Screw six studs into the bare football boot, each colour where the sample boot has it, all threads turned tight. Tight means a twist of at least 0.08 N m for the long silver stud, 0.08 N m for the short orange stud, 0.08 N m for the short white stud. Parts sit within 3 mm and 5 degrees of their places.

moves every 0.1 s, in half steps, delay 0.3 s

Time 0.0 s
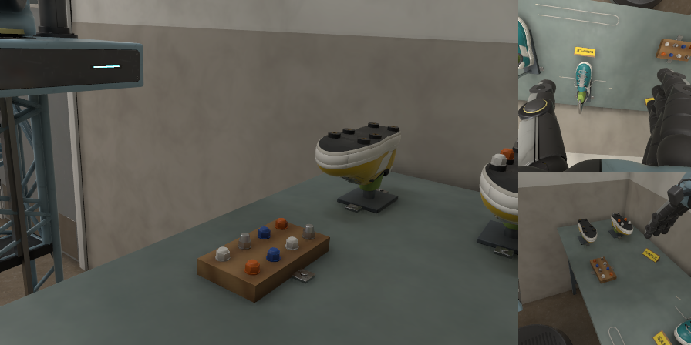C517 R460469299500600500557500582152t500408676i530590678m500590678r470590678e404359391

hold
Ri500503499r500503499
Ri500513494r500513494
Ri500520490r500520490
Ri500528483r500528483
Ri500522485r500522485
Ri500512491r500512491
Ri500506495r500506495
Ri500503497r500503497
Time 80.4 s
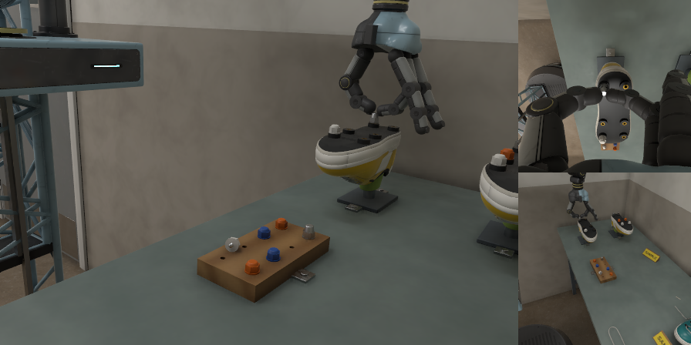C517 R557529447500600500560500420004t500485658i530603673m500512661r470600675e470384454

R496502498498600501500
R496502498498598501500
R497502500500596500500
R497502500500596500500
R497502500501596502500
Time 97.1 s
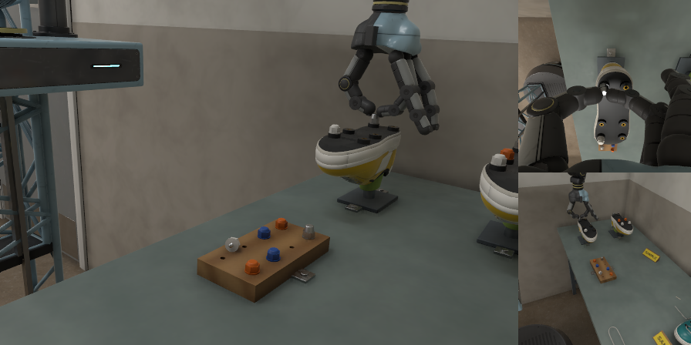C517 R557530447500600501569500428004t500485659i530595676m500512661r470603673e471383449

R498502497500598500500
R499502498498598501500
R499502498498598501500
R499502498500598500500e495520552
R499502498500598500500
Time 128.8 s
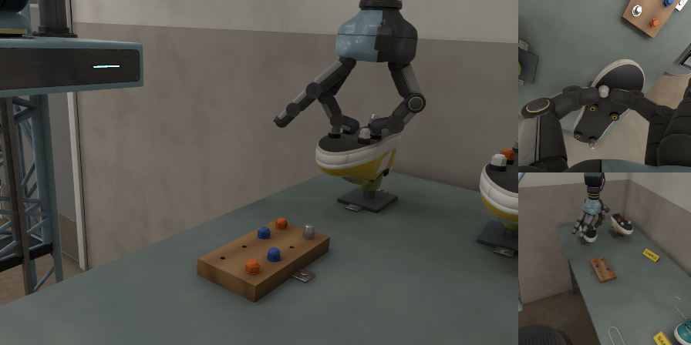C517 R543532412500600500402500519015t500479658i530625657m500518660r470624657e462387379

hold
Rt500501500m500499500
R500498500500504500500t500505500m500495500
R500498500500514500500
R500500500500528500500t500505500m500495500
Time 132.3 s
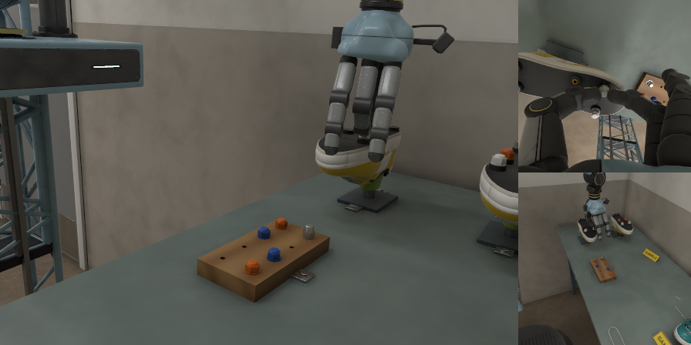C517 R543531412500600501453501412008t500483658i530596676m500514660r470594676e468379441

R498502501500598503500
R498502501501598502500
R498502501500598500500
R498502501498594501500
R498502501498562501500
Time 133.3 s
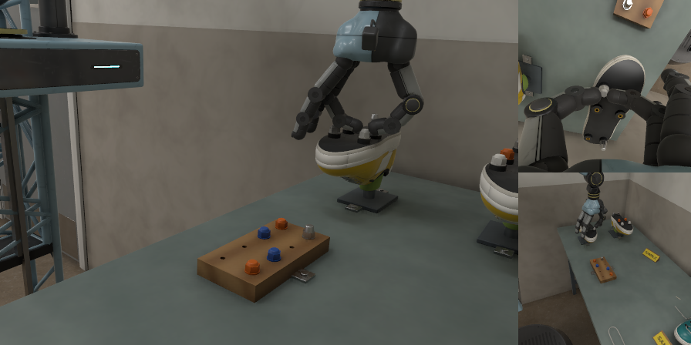C517 R543531413500600500408500539008t500483658i530595676m500513660r470594676e470388464

R500496500500484500500t500499500m500501500
R499496498500470500500
R499496498500442500500t500498500m500502500
R499496498500416500500t500497500i500505497m500503500r500506498
R499496498500404500500i500511494m500503500r500511495
R502496499500400500500t500499500i500517490r500516491
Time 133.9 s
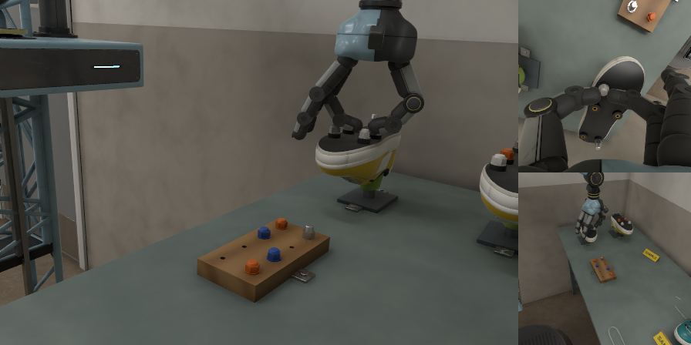C517 R543531413500600500404500528009t500482658i530595676m500514660r470594676e470387462

R500498500500400500500i500519488m500502500r500516490
R502500499500402500500i500517488r500516489
R499500498500402500500r500512492
R500500500502400499500i500507494r500509493
R502498499502400499500i500504497r500505496
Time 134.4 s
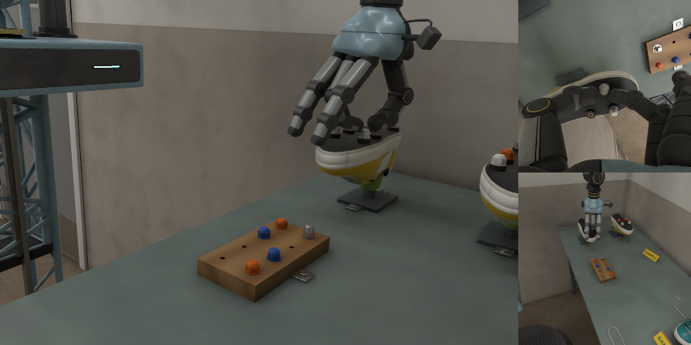C517 R543530413500600500416500445014t500480658i530611667m500517660r470610668e468381450

R502498499500402500500i500503498r500502498
R500500500500402500500r500504497
R500500500500402500500r500503497
R500500500502402499500r500502498
R501500502502402499500
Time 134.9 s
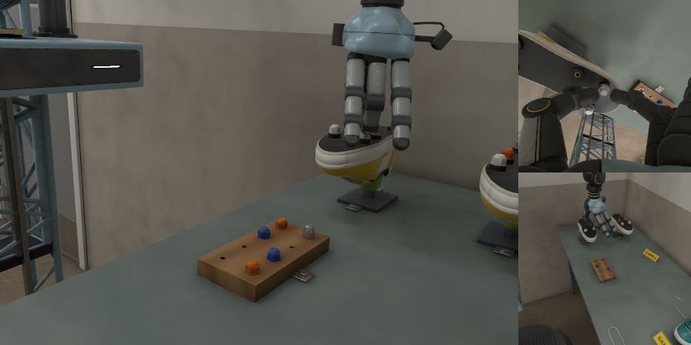C517 R543530412500600500494500400015t500480658i530625657m500518660r470622659e467378437

R500500500500402500500
R500498500500402500500
R500498500500402500500
R500500500500400500500
R500500500502400499500
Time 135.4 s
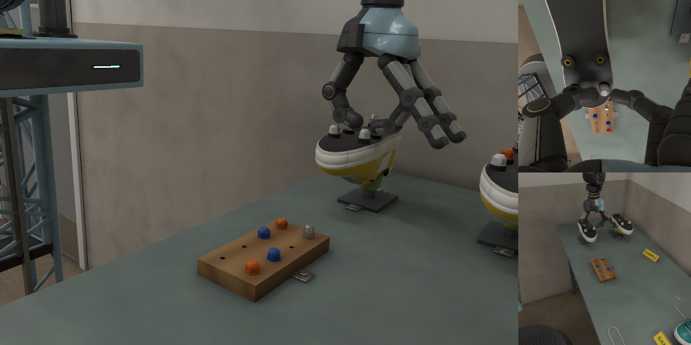C517 R544531413500600500576500435015t500480658i530625657m500518660r470625657e466377426

R500500500502402499500e497500464
R499500498500402500500
R498500501500402500500
R498500501500402500500
R497500500500402500500
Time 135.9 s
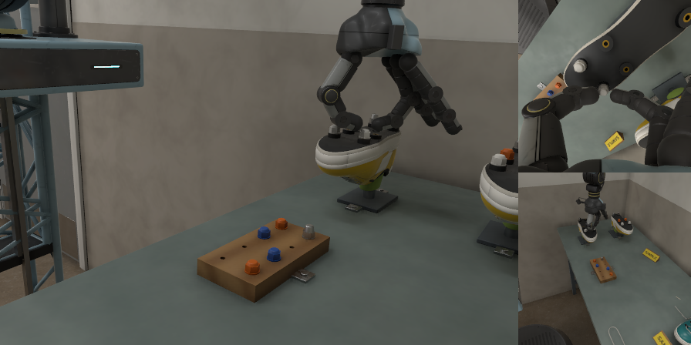C517 R544530413500600500598500522015t500480658i530625657m500518660r470625657e464377415

R498500501500402500500
R500500500500402500500
R500500500502402499500
R499502498502400499500
R499504498500400500500
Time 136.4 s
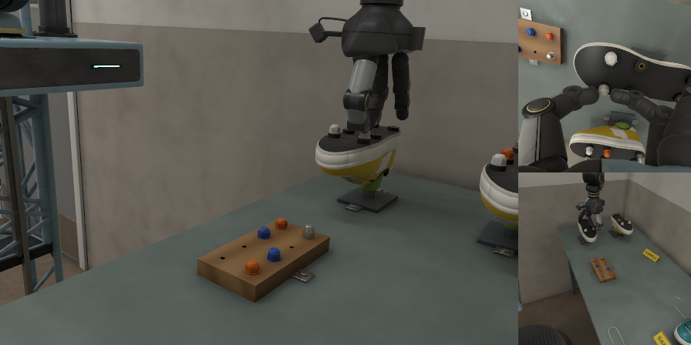C517 R543530413500600500541500591015t500480658i530625657m500518660r470625657e464378404

R499504498499402498500
R500504500499402498500
R497504500500402500500
R499504498500402500500
R499502498500420500500
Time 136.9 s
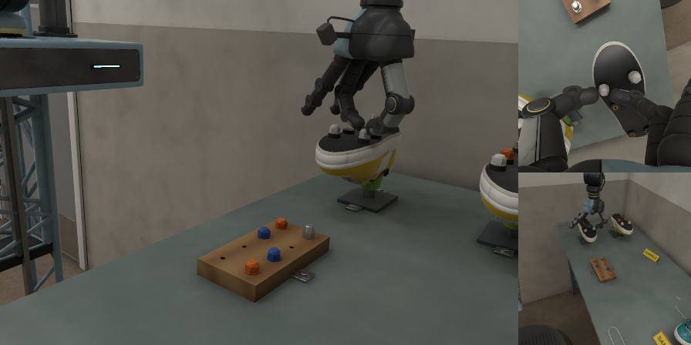C517 R543531413500600500452500587015t500480658i530625657m500518660r470625657e463381392

R500502500500458500500
hold
hold
hold
Rt500503500m500497500
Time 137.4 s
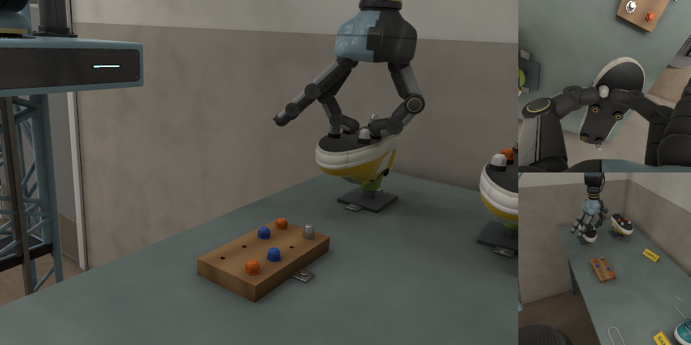C517 R543532413500600500405500532015t500480658i530625657m500518660r470625657e463386381

R500500500500504500500t500505500m500495500
R500500500500514500500t500505500
R498500501500530500500t500499500m500495500
R498500501500558500500t500500499m500499499
R498500501501584502500t500502498i500498502m500496498r500496503
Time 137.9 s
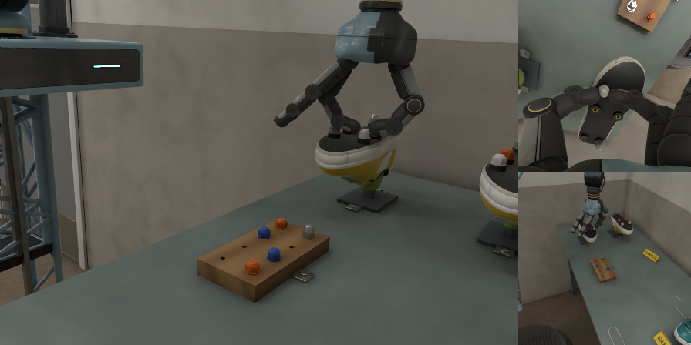C517 R543532413500600500406500533011t500482658i530625657m500516660r470625657e463386381

R500500500501596502500t500504498i500495505r500493506
R500500500500600500500i500493506m500496498r500493506
R500500500500600500500i500493505r500492506
R500500500500598500500i500494505r500492506
R500500500500598500500t500504498i500493505r500492506
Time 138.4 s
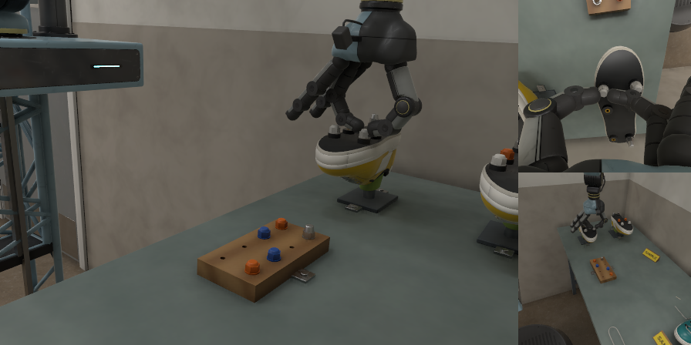C517 R543532413500600500440499580009t500482658i530623659m500514660r470621660e463383389

R500500500500598500500t500505498i500492505m500494498r500492505
R500500500501598502500i500494504m500494497r500492505
R500500500501600502500i500492505r500492505
R500500500498602501500i500492505r500492505
R500500500498602501500
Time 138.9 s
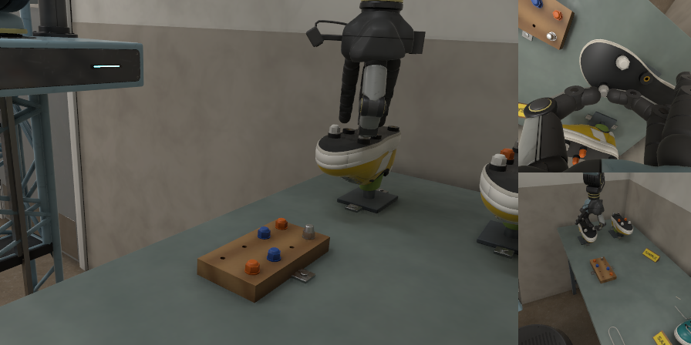C517 R544532413500600500536500593008t500482658i530610668m500514660r470608669e464379404

R500500500500602500500i500495503
R500500500500602500500
R500500500500604500500
R500500500500604500500
R500500500500602500500
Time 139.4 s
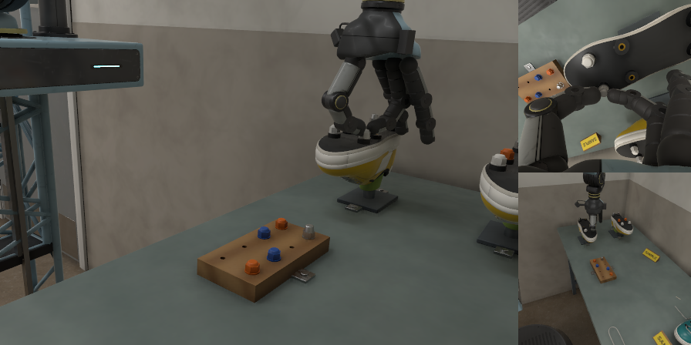C517 R544532413500600500594500533008t500482658i530602674m500514660r470600675e465378413

R498500501500602500500
R498500501500602500500e505504552
R500500500500600500500
R500500500501600502500
R500502500501600502500
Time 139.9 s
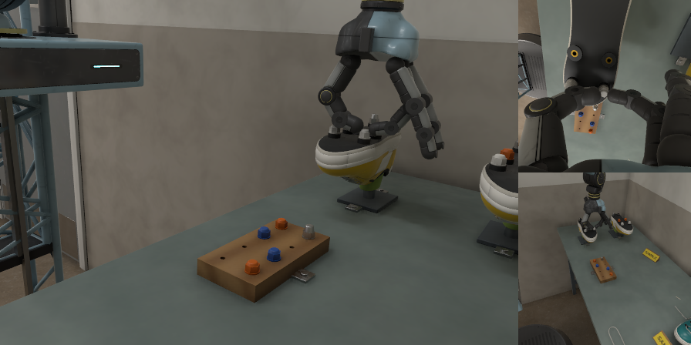C517 R544532412500600500581500441008t500482658i530600675m500514660r470599675e466377425

R498502501498598501500
R498500501498598501500
R498502501500598500500
R498502501500598500500
R498502501500598503500
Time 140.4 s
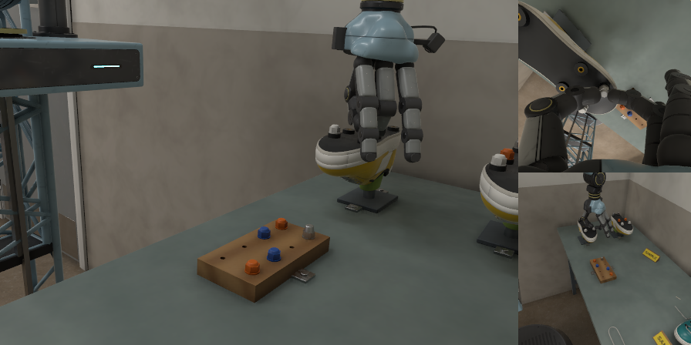C517 R543532412500600500501500400008t500483658i530600675m500514660r470599675e467379437

R498502501500598503500
R497502500500598500500
R498502501500600500500
R498502501500600500500
R498502501498598501500
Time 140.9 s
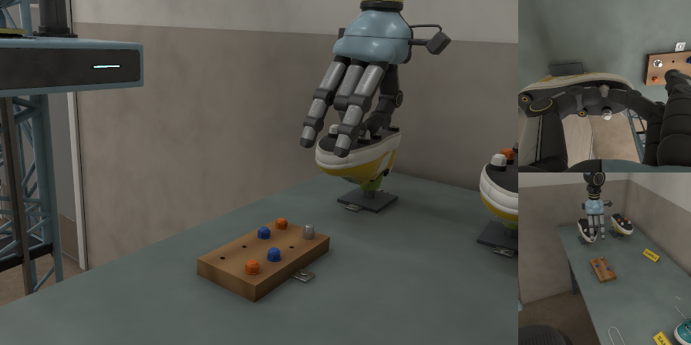C517 R543532412500600500421500439008t500483658i530600675m500515660r470599675e469382449

R498502501500596503500
R498502501501566502500
R498502501500526500500
hold
hold
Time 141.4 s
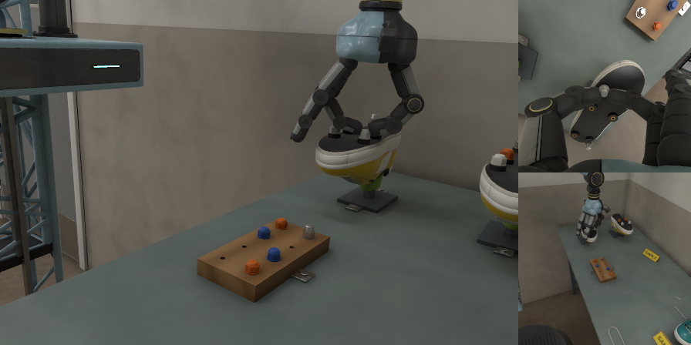C517 R543532413500600500403500526008t500483658i530600675m500514660r470599675e471387462

R497500500t500503498m500496498
R497498500500494500500t500501500m500499500
R498496501500484500500t500499500m500501500
R500494500500470500500e495494491
R499494498500442500500t500499500m500502500
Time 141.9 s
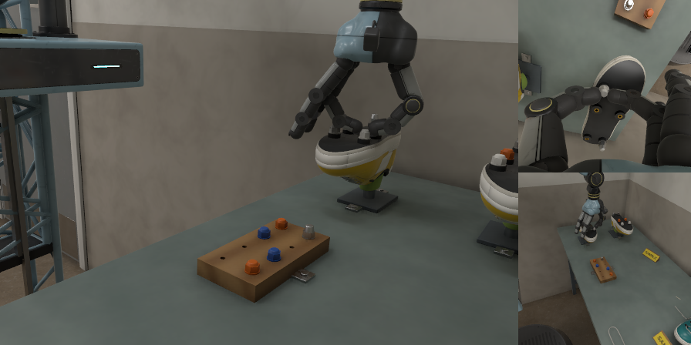C517 R543532413500600500407500537008t500483658i530600675m500514660r470599675e471388464

R499496498500416500500t500497500i500507496m500504500r500507496
R499496496500404500500i500514491m500503500r500514491
R500498497500402500500t500498499i500518487r500519487
R502500499500400500500t500500499i500516488
R500500500500400500500i500511491r500512491
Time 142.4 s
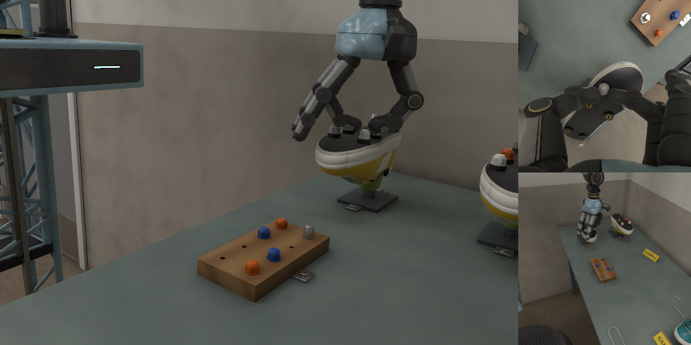C517 R543531413500600500400500496011t500481659i530601674m500516660r470600674e469385459

R502498499502402499500i500507494r500508494
R500498500502402499500
R502498499500402500500i500502498
R500500500499402498500r500501499
R500500500500402500500r500502498
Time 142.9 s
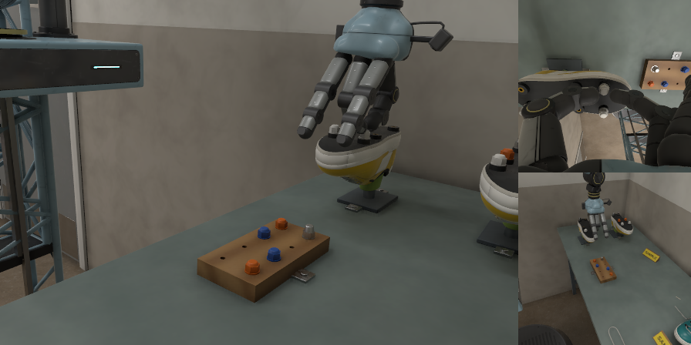C517 R543531413500600500443500418015t500480658i530622659m500518660r470623659e468380445

R500498500500402500500i500501500
R502500499502402499500
R500500500502402499500
R500500500500402500500
R498500501500402500500
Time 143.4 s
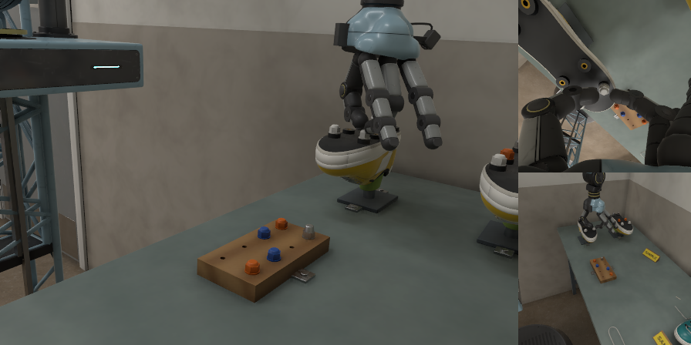C517 R544530412500600500531500405015t500480658i530625657m500518660r470623659e466378434

R500500500500402500500
R500500500500402500500
R500498500500402500500
R498500501500402500500
R500500500500402500500e498502466
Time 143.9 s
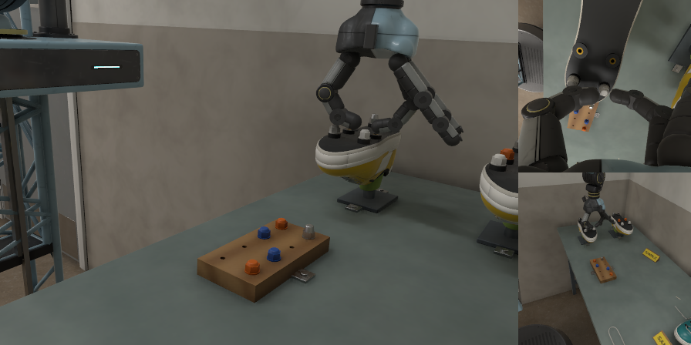C517 R544531413500600500595500468015t500480658i530625657m500518660r470623659e465377422

R500500500500404500500
R500500503500402500500
R497500500500402500500
R499500498500402500500
R500500500500402500500
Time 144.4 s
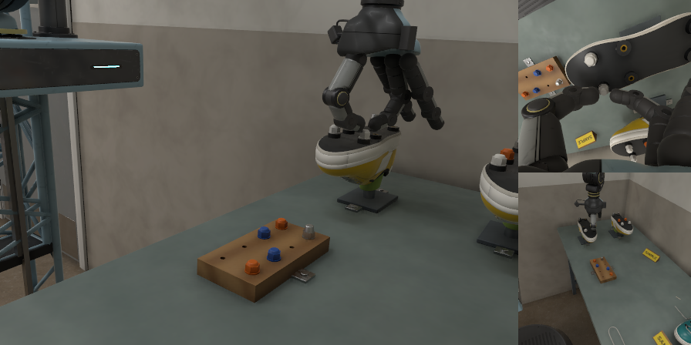C517 R544531413500600500583500555015t500480658i530625657m500518660r470623659e464377412

R500500500500402500500
R497500500500402500500
R497502500500402500500
R500504500502402499500
R500504500502402499500
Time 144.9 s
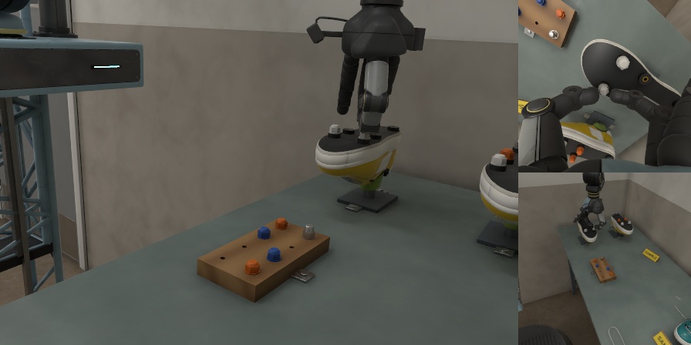C517 R544531413500600499506501600015t500480658i530625657m500518660r470623659e463379400

R499504498500402500500
R499504498500402500500
R499504498500402500500
R499504498500424500500
R500502500500464500500
